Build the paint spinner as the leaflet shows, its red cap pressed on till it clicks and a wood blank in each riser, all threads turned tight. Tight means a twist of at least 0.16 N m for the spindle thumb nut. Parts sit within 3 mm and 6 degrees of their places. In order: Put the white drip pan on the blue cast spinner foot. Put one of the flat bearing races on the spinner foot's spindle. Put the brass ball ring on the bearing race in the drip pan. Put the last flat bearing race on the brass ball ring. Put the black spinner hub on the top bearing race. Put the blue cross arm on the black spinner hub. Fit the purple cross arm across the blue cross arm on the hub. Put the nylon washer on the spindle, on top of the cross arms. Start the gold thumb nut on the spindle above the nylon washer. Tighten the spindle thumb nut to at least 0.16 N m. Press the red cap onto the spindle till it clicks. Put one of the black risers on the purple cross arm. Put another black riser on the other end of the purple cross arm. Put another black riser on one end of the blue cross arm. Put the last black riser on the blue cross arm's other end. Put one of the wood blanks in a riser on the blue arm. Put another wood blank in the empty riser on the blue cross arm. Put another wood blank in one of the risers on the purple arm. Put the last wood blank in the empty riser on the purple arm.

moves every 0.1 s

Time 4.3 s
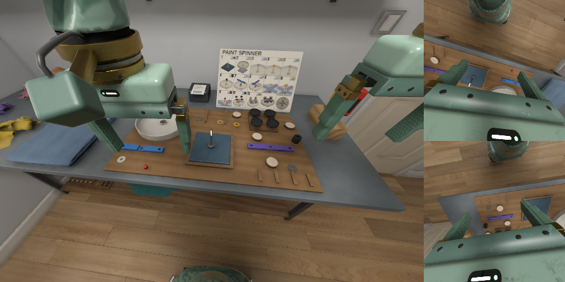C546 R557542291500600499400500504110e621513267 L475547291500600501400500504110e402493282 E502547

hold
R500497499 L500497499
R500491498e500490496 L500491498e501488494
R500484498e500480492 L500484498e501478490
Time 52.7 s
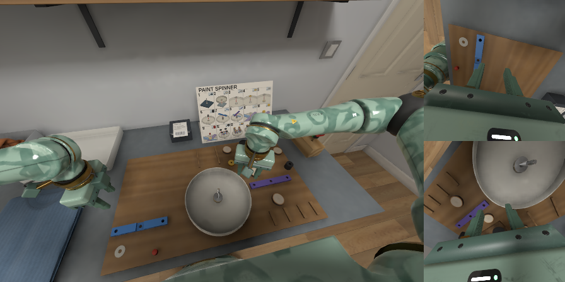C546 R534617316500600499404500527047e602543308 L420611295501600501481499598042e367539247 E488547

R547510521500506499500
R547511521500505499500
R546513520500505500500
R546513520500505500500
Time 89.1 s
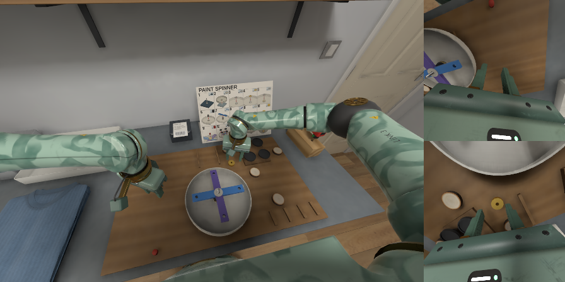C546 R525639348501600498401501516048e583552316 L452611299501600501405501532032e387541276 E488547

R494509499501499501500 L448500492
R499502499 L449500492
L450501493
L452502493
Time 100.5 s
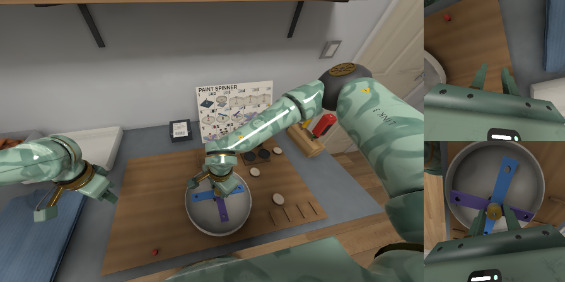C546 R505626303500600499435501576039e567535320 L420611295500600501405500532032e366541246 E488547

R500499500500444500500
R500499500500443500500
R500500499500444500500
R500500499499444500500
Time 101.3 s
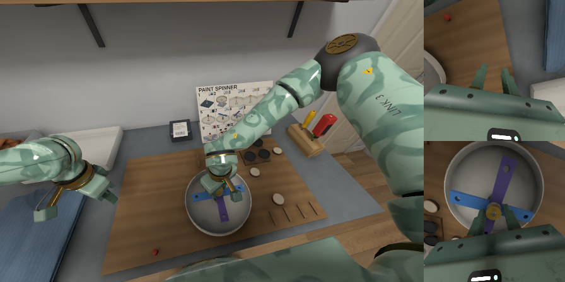C546 R505626304501600499424500435039e559524320 L420611295500600501405500532032e367541246 E488547

hold
R501499499500500500479
hold
R500500500
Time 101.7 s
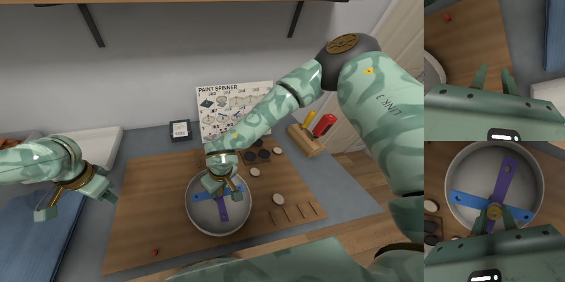C546 R506626304501600499424500435031e559524319 L420611295500600501405500532032e366541246 E488547

hold
hold
R499500499500515500500
R499500499500538500500
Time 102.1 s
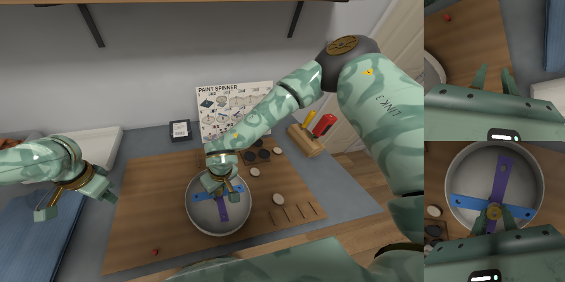C546 R506626304501600499414500449030e559524320 L420611295500600501405500532032e366541246 E488547

R499500499500551500500
R499500499500554500500
R499500500501555500500
R499500500501555500500
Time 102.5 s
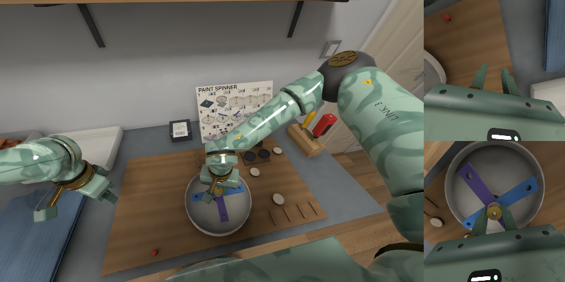C546 R505626304500600499404501528030e564530320 L420611295500600501405500532032e366541246 E488547

R499500500500555500500e508511501
R499500500500555500500
R499500500500555500500
R499500500500555500500
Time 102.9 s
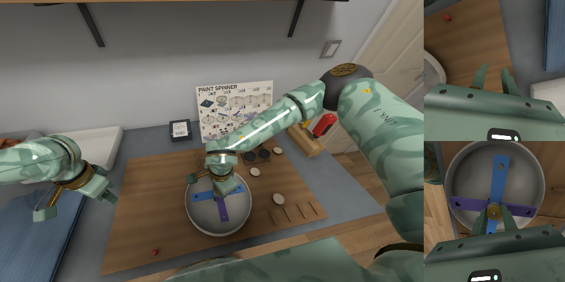C546 R505625303500600499457501590030e568536320 L420611294500600501405500532032e366541246 E488547

R499500500500555500500
R499500500500555500500
R499500500500555500500
R499500500500555500500
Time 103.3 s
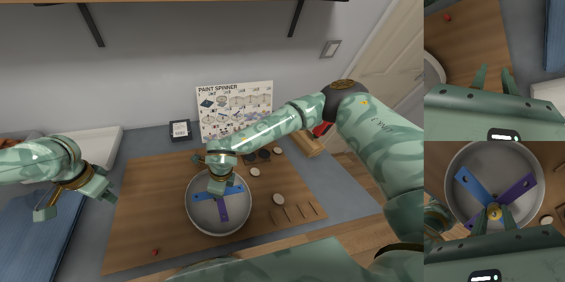C546 R505625303500600499538501592030e571543320 L420611294500600501405500532032e366541246 E488547

R500500500500555500500
R500500501500555499500
R500500501500555499500
R500500501501555500500
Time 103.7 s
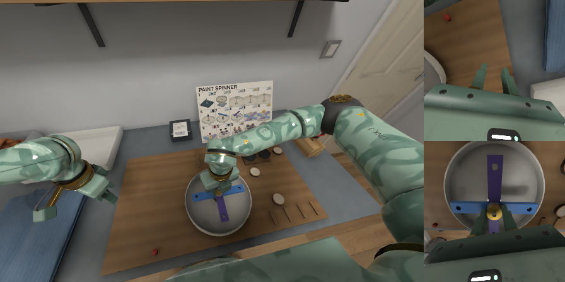C546 R505625303500600498595500532030e574552318 L420611294500600501405500532032e366541246 E488547

R500500501501554499500
R500500501501554499500
R500500501501554499500
R500500501500555499500
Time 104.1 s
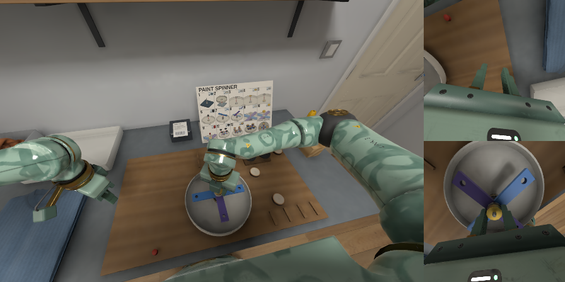C546 R505625303500600499592499461030e576560316 L420611294500600501405500532032e366541246 E488547

R500500501500554500500
R500500501500554500500
R501500501500540499500
R501500501500517499500
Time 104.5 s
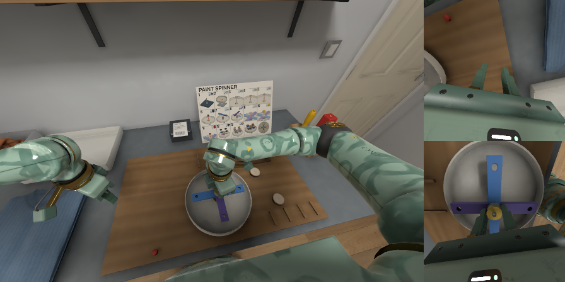C546 R505625303500600499539499408030e578568313 L420611295500600501405500532032e367541246 E488547

R501500501500504500500
hold
R500500500500500500500
hold
hold
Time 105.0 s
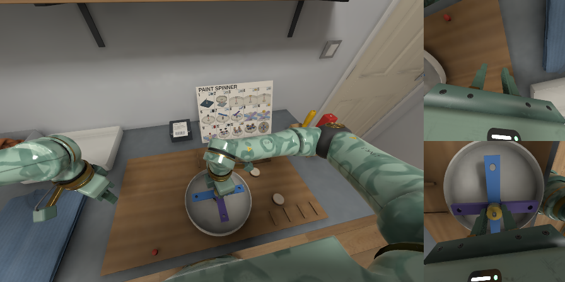C546 R505625303500600499537499407030e577568313 L420611294500600501405500532032e366541246 E488547

hold
hold
R501500500500499500510
R501500501500499500509
hold
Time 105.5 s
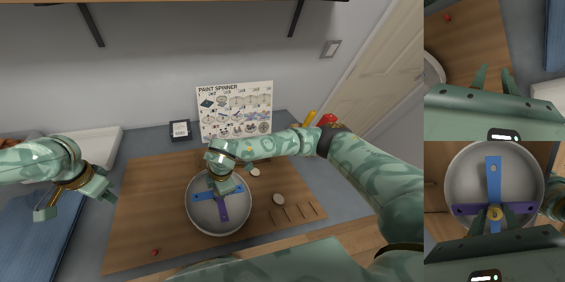C546 R505626303500600499538499407039e578568313 L420611294500600501405500532032e366541246 E488547

hold
R500499499500489500500
R500499499500466500500
R499500500500449500500
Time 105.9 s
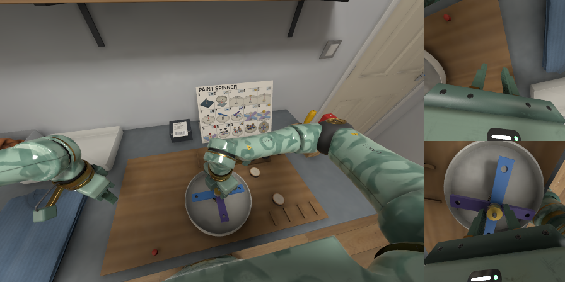C546 R505626303500600499567499426039e577565314 L420611294500600501405500532032e366541246 E488547

R499500500500444500500
R500499500500444500500
R500499499500444500500
R500499499499444501500
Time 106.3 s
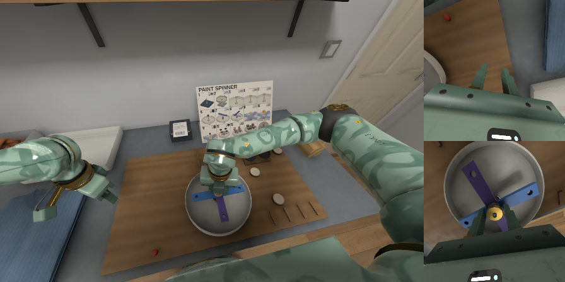C546 R505626303501600499600499503039e575557317 L420611294500600501405500532032e366541246 E488547

R500499499499444501500
R500499500500443500500
R500499500500443500500
R500500500499444500500
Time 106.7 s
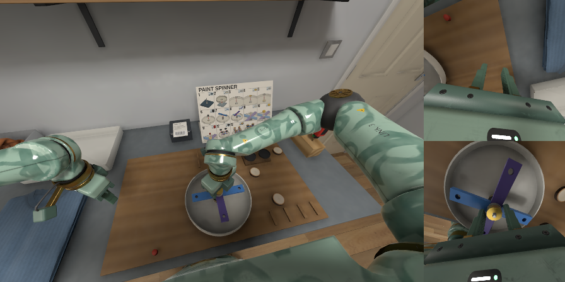C546 R505626304501600499562500579039e573549319 L420611294500600501405500532032e367541246 E488547

R500500499499444500500
R500499499500444501500
R500499499500443501500
R500499499500443500500
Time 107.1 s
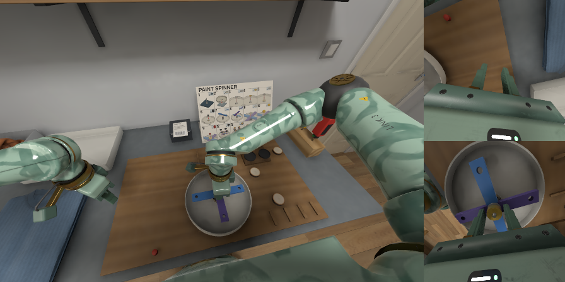C546 R505626303500600499480501598039e570541320 L420611294500600501405500532032e366541246 E488547

R500500500500443500500
R500500500499444500500
R500499500499444500500
R500499500500443500500
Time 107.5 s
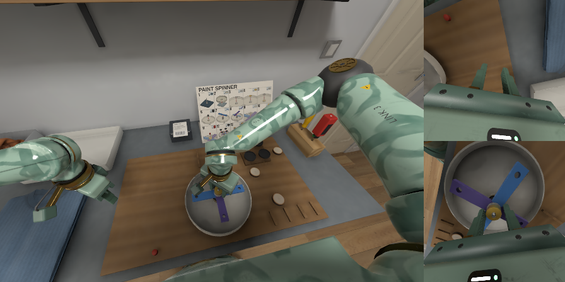C546 R505625304500600499412501547039e566533320 L420611294500600501405500532032e366541246 E488547

R500499499500443500500
R501499499499444500500
R501500499499444500500
R500500500500443500500
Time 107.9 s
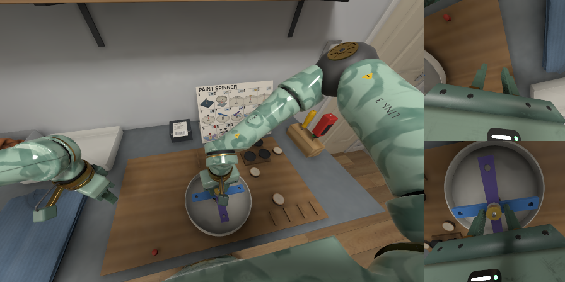C546 R505626303501600499404500473039e562527320 L420611294500600501405500532032e367541246 E488547

R500499500500443500500
R500499499500455500500
R500500499500477500500
hold
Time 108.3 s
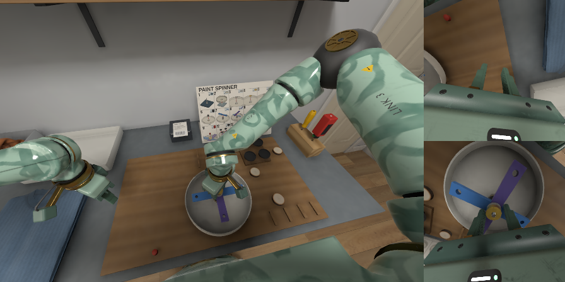C546 R505626303501600499439500421039e558522319 L420611294500600501405500532032e367541246 E488547

hold
R500499500500501500478
hold
hold
hold
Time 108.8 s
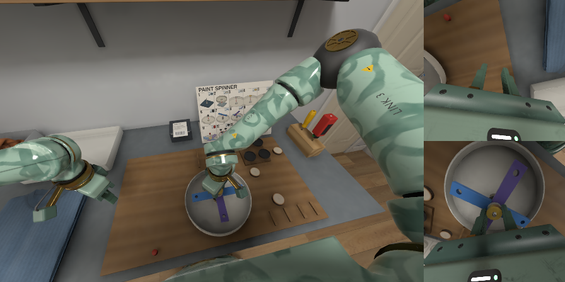C546 R505626304501600499438500421031e558522319 L420611294500600501405500532032e366541246 E488547

R499499499500502500500
R499499499500521500500
R499500499500544500500
R499500499500555500500
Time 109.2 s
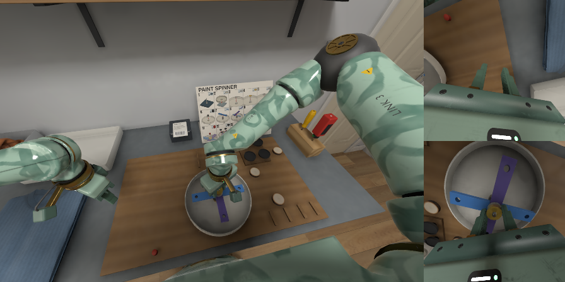C546 R505626304501600499416500446031e559524319 L420611294500600501405500532032e366541246 E488547

R499499499500557500500
R499499499500557500500
R499499499501558500500
R499499499501557500500
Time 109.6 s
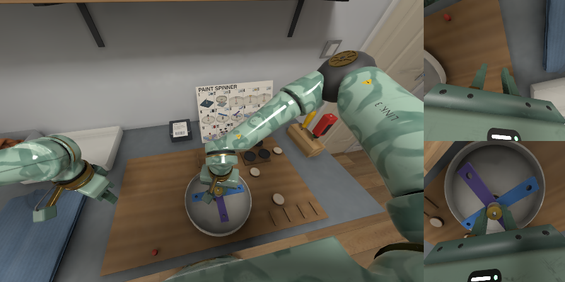C546 R505626303500600499404501529031e564531320 L420611294500600501405500532032e366541246 E488547

R499499499500557500500e507514500
R499499499500557500500
R499499500500557500500
R499499500500557500500
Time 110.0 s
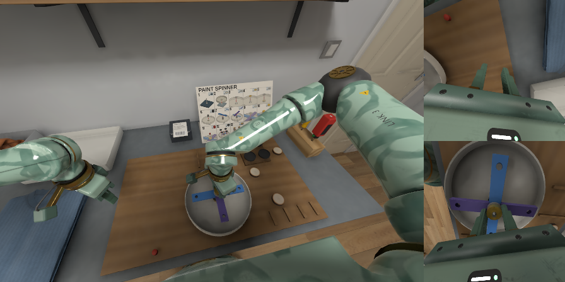C546 R505626303501600499460501592031e568538320 L420611295500600501405500532032e366541246 E488547

R499499500500558500500
R499499500500558500500
R499499500500558500500
R499499500500557500500
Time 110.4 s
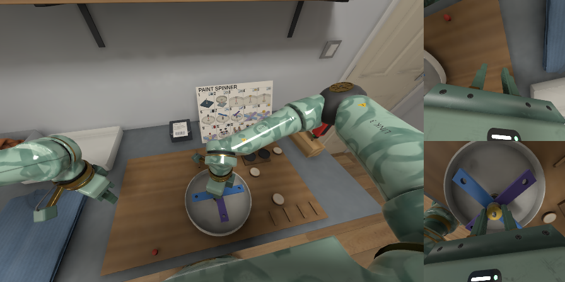C546 R505626303500600499545501589031e572546320 L420611295500600501405500532032e366541246 E488547

R499499501501557500500
R499499501501557500500
R500500501501558500500
R500500501501558500500
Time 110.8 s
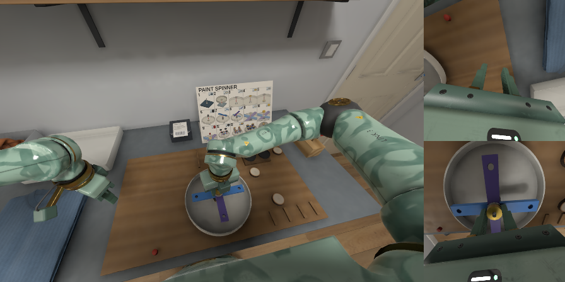C546 R505626303500600499597500523031e575555318 L420611295500600501405500532032e366541246 E488547

R500500501500557499500
R500500501500556499500
R500500501501557499500
R500500501500557499500
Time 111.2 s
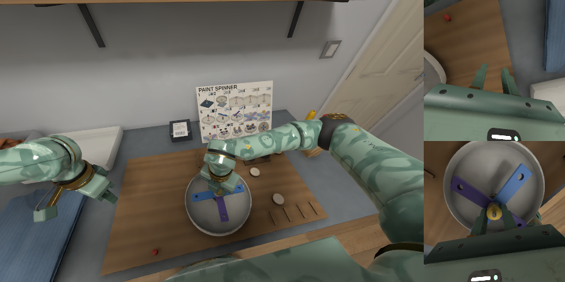C546 R505626303500600499580499441031e577563315 L420611295500600501405500532032e366541246 E488547

R501500501500554499500e502515495
R501500501500535500500
R501500501500512500500
hold
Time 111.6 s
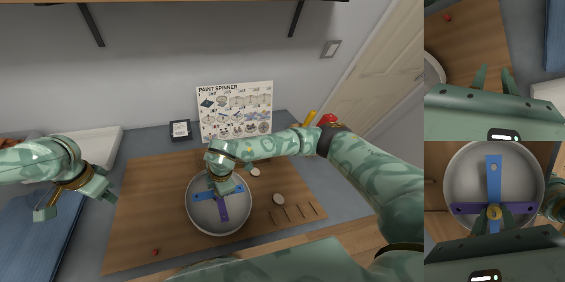C546 R505626303500600499539499408031e578568313 L420611294500600501405500532032e367541246 E488547

hold
R500500500500500500500
hold
hold
hold
R500500500500500500500
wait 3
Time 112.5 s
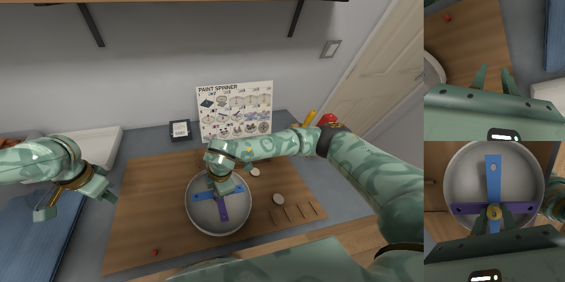C546 R505626303500600499539499408031e577568313 L420611294500600501405500532032e366541246 E488547

R500500500500500500510
R500500500500500500508
R501499501500499500500
hold
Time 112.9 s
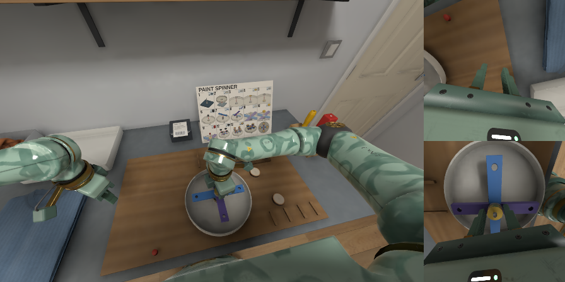C546 R505626303500600499539499408039e578568313 L420611294500600501405500532032e367541246 E488547

R501500500500496500500
R500500499500476500500
R500500499500454500500
R500499499500445500500
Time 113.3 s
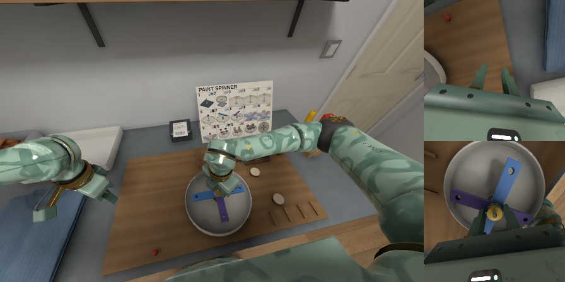C546 R505626303500600499577499437039e577564315 L420611294500600501405500532032e367541246 E488547

R500499500500444500500
R500499500499444500500
R500499499499444500500
R500499499500443500500
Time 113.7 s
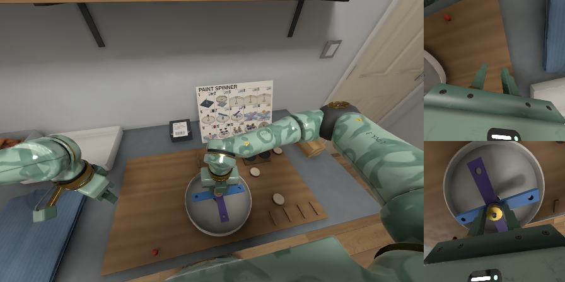C546 R505626303501600499598500518039e575555317 L420611294500600501405500532032e366541246 E488547

R500499500500443501500
R500500500500444501500
R500500499500444500500
R500499499500444500500
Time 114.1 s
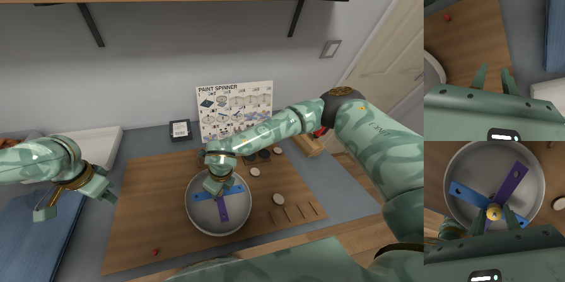C546 R505626303501600499549500587039e572547319 L420611294500600501405500532032e366541246 E488547

R499499500499443500500
R500499500499444500500
R500499499500443500500
R500500499500444500500
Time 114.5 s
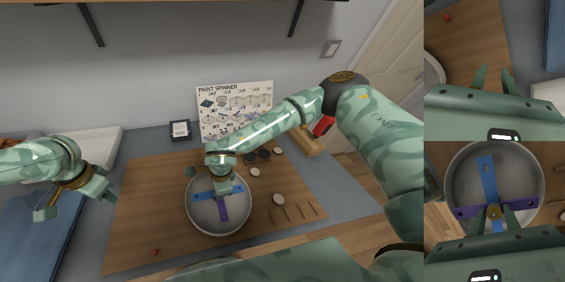C546 R505626303501600499465501594039e569539320 L420611294500600501405500532032e366541246 E488547

R500500500499444500500
R500499500499443500500
R500499499500443501500
R500499499500443501500
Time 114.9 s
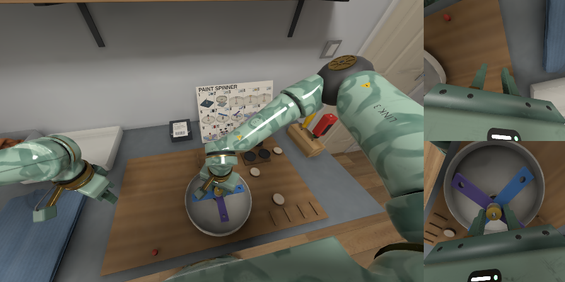C546 R505626303500600499406500534039e565532320 L420611294500600501405500532032e367541246 E488547

R500499500499443500500
R500500500499444500500
R500500500500444500500
R500499499500444500500
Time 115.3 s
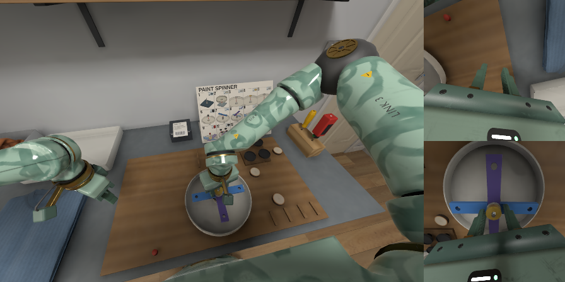C546 R505626303500600499414500449039e560526320 L420611294500600501405500532032e366541246 E488547

R500499499500448500500
R500500499500467500500
hold
R500499500
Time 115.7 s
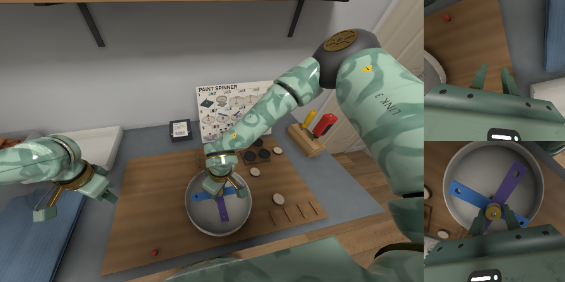C546 R505626303501600499440500420039e557522319 L420611294500600501405500532032e367541246 E488547

hold
R500499500500500500479
hold
hold
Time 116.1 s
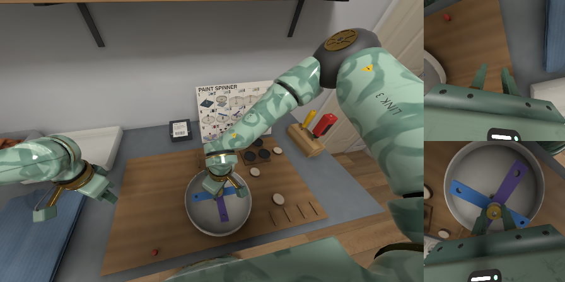C546 R505626304501600499440500420029e557522319 L420611294500600501405500532032e366541246 E488547

hold
R500500499500504500500
R500500499500524500500
R500500499500546500500
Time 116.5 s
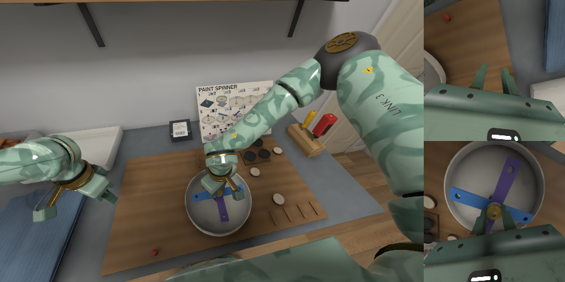C546 R505626304501600499428500430029e558523319 L420611294500600501405500532032e367541246 E488547

R500500499500556500500
R499500499500557500500
R499500499500557500500
R499500499501557500500
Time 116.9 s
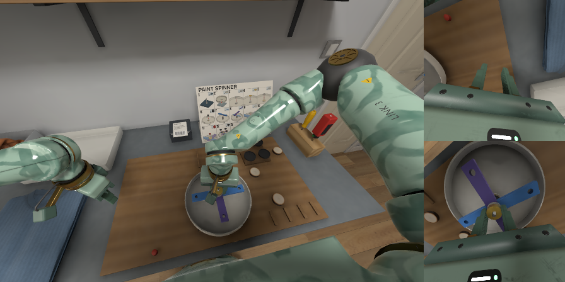C546 R505626304500600499402500519029e563529320 L420611294500600501405500532032e366541246 E488547

R499500499501557499500e506514501
R499500499500557500500
R499500499500557500500
R499500499500557500500
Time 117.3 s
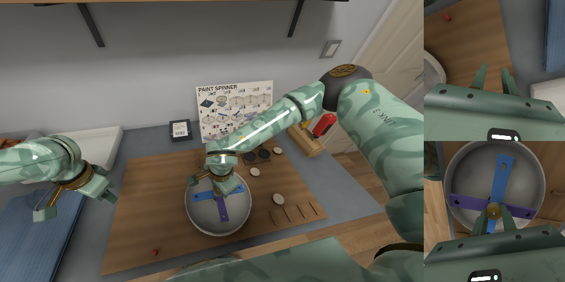C546 R506626303500600499451501587029e567536320 L420611294500600501405500532032e366541246 E488547

R498500499500557500500
R498500500500557500500
R498500500500557500500
R498500500500558500500
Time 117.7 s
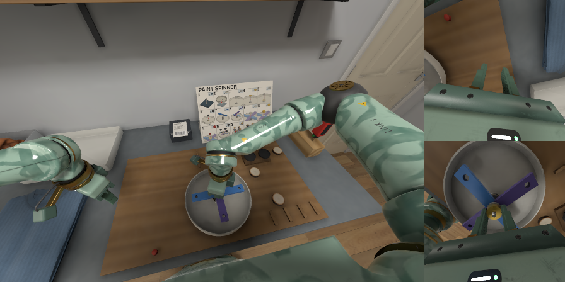C546 R506626303500600499536501593029e571544320 L420611294500600501405500532032e366541246 E488547

R499500501500557500500
R499500501500557500500
R499500501500557500500e504515497
R499500501500557500500
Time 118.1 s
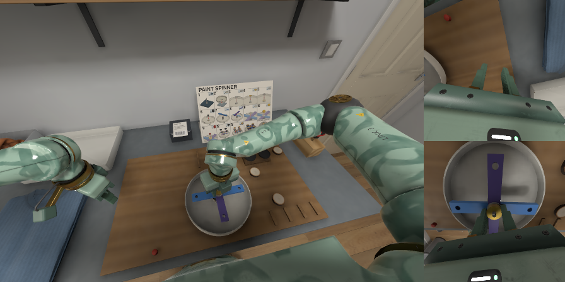C546 R505626303500600499594500533029e574552318 L420611294500600501405500532032e366541246 E488547

R499500502501558499500
R500500502501557499500
R500500502501557499500
R500500502500557499500
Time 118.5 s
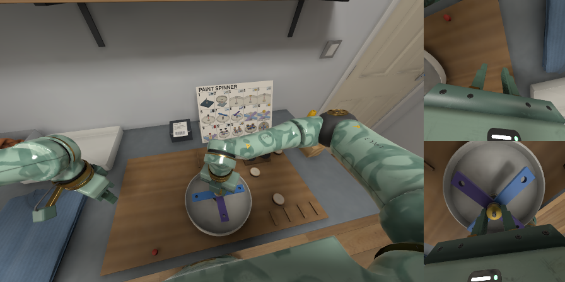C546 R505626303500600499586499449029e576560316 L420611294500600501405500532032e367541246 E488547

R501500502500558499500
R501500502501554499500
R501500502500533499500
R501500501500512499500
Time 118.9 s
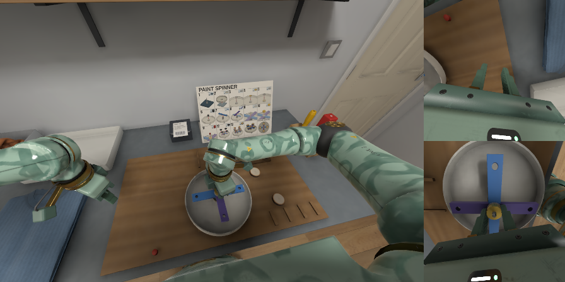C546 R505626303500600499541499409029e577567314 L420611294500600501405500532032e366541246 E488547

hold
hold
R500500500500500500500
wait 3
R500500500500500500510
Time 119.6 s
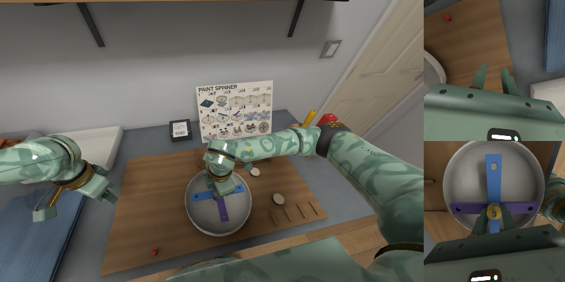C546 R505626303500600499540499408029e577568313 L420611294500600501405500532032e366541246 E488547

R501500501
R502500501500498499500
R501499500500481499500
R500499499500459500500
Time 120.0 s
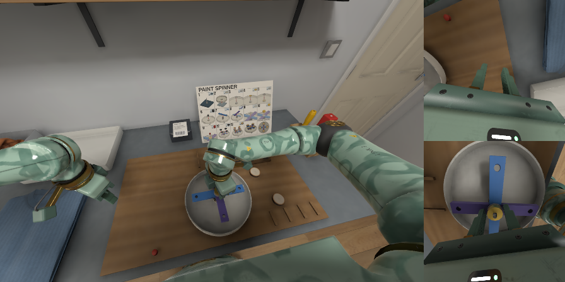C546 R505626303501600499551499414039e577566314 L420611294500600501405500532032e366541246 E488547

R500500499500447501500
R500500500499445500500
R500499500499445500500
R500499499500444500500
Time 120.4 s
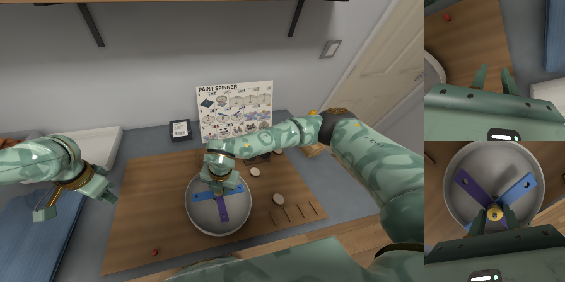C546 R505626303501600499598499479039e576558317 L420611294500600501405500532032e366541246 E488547

R500499499500444501500
R500499500499445501500
R500499500500444500500
R500499500500444500500
